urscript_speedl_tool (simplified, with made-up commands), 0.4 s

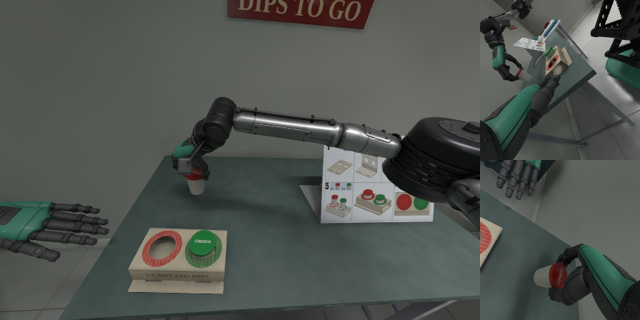R -112 283 365, 11 95 29, -93 -1 36, 48, tips 14 14 124, 23 76 125, 6 77 125, -10 42 56, -22 41 51. L -378 373 196, 13 98 18, -98 15 -11, 29, tips 55 -104 75, 27 -143 97, 5 -153 103, -17 -143 100, -40 -123 85. Base. Camera 1169, 3 53 85, 100 -6 0

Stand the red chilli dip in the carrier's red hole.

right: speedl(in_tool([0.199, -0.034, -0.083, -0.12, 0.01, -0.36]), a=5)
right: rq_move(168)
right: set_thumb([0.000, 0.000, 0.000])
right: set_index([0.000, 0.000, 0.000])
right: set_middle([0.000, 0.000, 0.000])
right: set_ring([0.000, 0.000, 0.000])
right: set_little([0.000, 0.000, 0.000])
left: speedl(in_tool([0.000, 0.000, 0.000, 0.00, 0.00, 0.00]), a=5)
left: rq_move(177)
left: set_thumb([0.000, 0.000, 0.000])
left: set_index([0.000, 0.000, 0.000])
left: set_middle([0.000, 0.000, 0.000])
left: set_ring([0.000, 0.000, 0.000])
left: set_little([0.000, 0.000, 0.000])
set_base([0.000, 0.000, 0.000])
